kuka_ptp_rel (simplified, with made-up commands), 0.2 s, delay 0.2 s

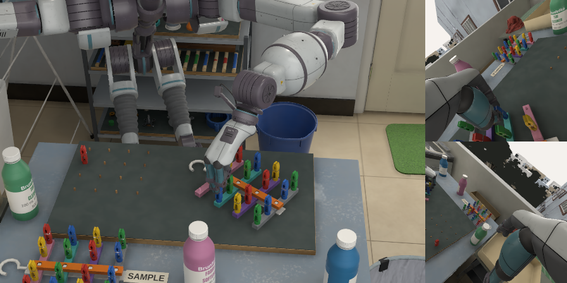R joints 156 81 -69 111 -86 103 -151, 550 -479 363, 0 0 -100, 100 0 0, 119, tips 21 -14 152, 30 130 154, 6 130 155. L joints 137 37 -93 91 91 -53 12, 862 34 89, 5 -4 -100, -71 70 -6, 0, tips 22 -46 153, 24 -73 155, 9 -56 78. Torso joints 277. Camera 2087 -288 1240, -76 19 -63, 25 97 -1

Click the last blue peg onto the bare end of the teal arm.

L: PTP_REL {A1 0.13, A2 -0.12, A3 0.14, A4 -0.16, A5 0.15, A6 -0.24, A7 -0.06}
L: GRIP(0.8)
L: SET_thumb({thumb_x -0.3, thumb_y 2.0, thumb_z -0.6})
L: SET_index({index_x -0.2, index_y -1.4, index_z -0.5})
